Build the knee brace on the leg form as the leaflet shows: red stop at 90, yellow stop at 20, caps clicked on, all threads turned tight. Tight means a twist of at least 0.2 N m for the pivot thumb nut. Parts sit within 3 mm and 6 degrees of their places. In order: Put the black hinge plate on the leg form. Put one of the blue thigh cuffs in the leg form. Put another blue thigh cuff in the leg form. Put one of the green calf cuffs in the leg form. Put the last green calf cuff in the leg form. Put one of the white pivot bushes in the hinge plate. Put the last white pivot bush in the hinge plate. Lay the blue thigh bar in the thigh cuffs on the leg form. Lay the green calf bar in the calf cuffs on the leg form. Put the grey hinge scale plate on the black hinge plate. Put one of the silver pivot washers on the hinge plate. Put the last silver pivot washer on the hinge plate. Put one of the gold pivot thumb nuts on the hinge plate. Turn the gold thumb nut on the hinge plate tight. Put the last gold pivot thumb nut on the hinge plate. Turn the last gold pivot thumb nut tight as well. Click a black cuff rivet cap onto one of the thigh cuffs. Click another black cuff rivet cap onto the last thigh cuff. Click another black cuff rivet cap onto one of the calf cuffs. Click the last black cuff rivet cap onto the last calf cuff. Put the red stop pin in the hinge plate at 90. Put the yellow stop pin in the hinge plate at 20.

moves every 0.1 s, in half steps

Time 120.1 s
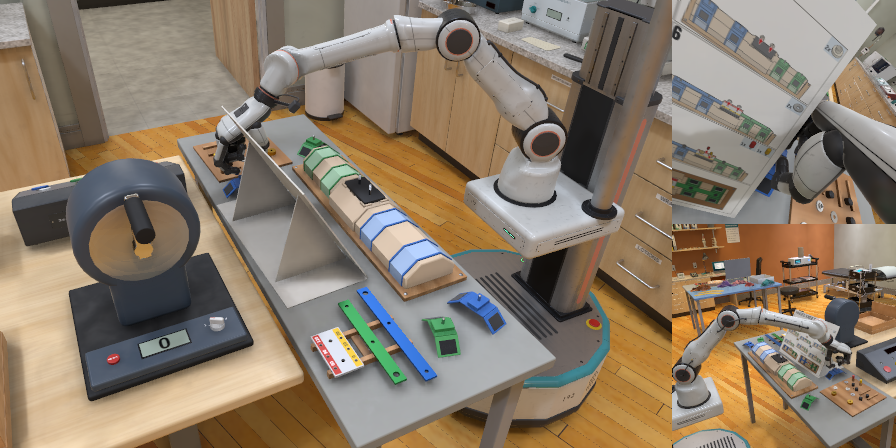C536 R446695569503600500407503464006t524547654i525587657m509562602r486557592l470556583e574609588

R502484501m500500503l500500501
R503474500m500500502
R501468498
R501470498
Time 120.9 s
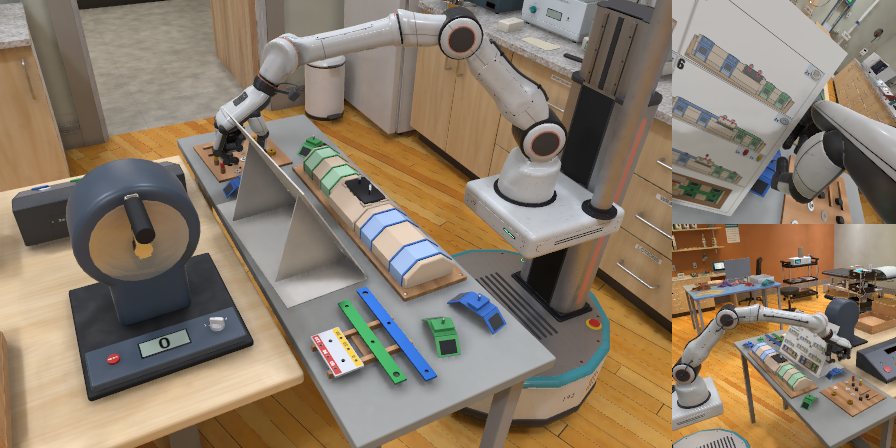C536 R446688569503600500407503464006t524547654i525587657m509561605r486557594l470555584e576607588

R502498501
hold
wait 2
R502514501499506502500
R503530502500512503500
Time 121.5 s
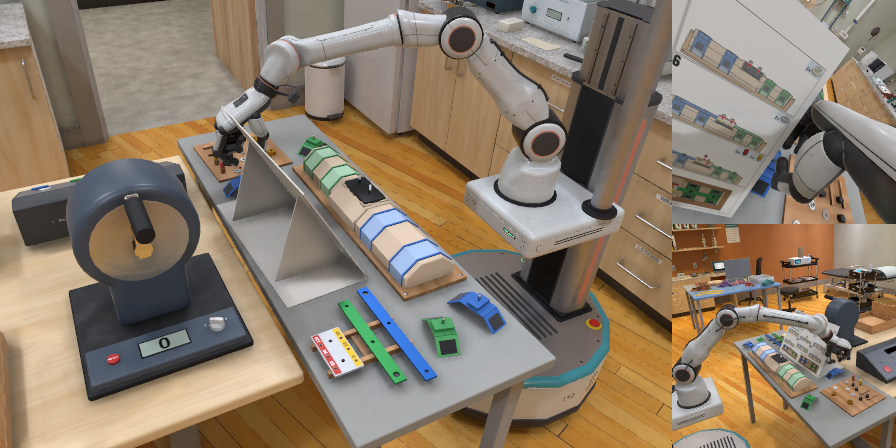C536 R446689570503600499406502465006t524547654i525587657m509561605r486557594l470555584e576607588

R505538503500510503500
R503534502500506503500
R502530501
R503522500
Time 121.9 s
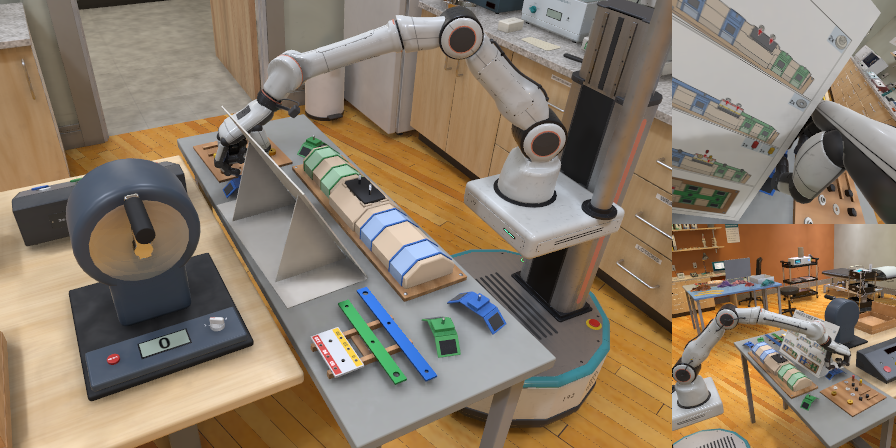C536 R446697570501600499404501470006t524547654i525587657m509561605r486557594l470556584e576607587

R502514501
R502508501
R503504500
R503500500
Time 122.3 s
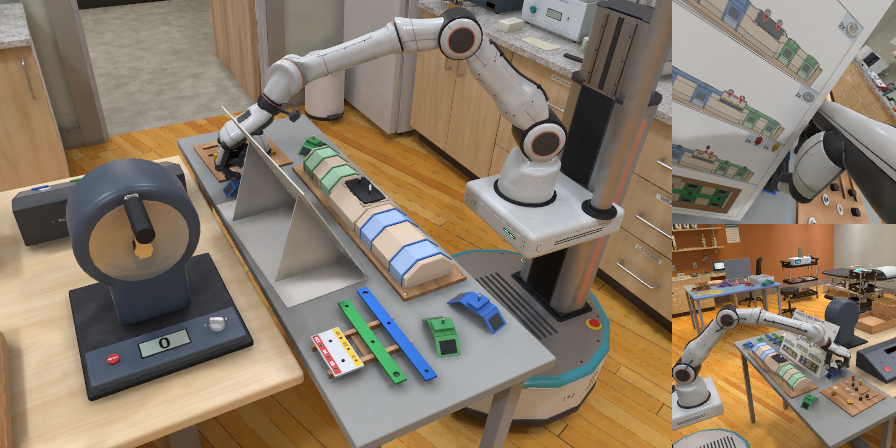C536 R446700570501600499405501470006t524547654i525587657m509561605r486557594l470556584e575608587

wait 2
Rt500505500i500495500
hold
Rt500504500i500501500
Rt500498500i500499500
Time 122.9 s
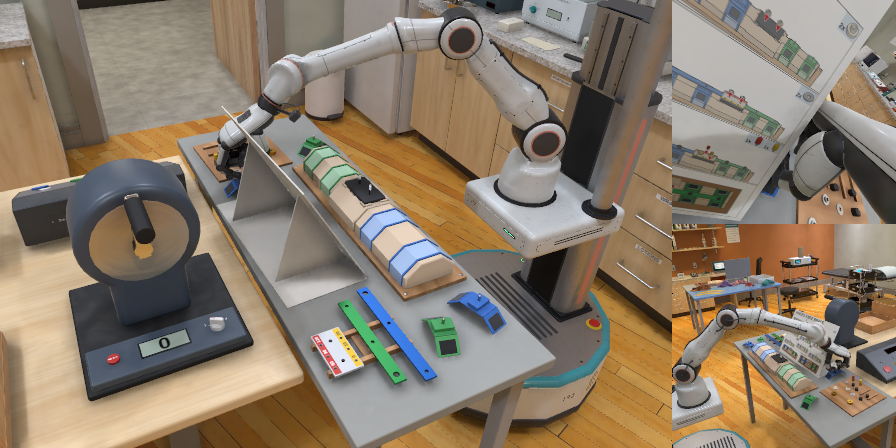C536 R446700570501600500405501470000t524551655i525584657m509562605r486557594l470556584e575608587

Rt500501499i500496499m500500499r499500499l500500499
Ri501495498m500500496r499501496l500501497
R502494501t501503499m500499495r500500496l501500496
R500488503t500503499i500497499m500500496r500500496l501501496
